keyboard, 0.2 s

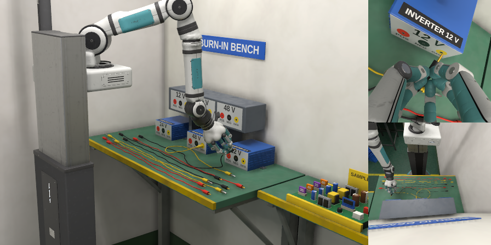R 189 651 2042, 55 78 30, 25 19 -95, 9, tips 0 -12 145, 11 -4 145, 7 9 145, -7 11 145, -11 -4 146. Base. Camera 752, 0 25 97, 100 -1 0

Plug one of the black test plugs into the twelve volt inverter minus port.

> d1 f19 w13 q7 x4
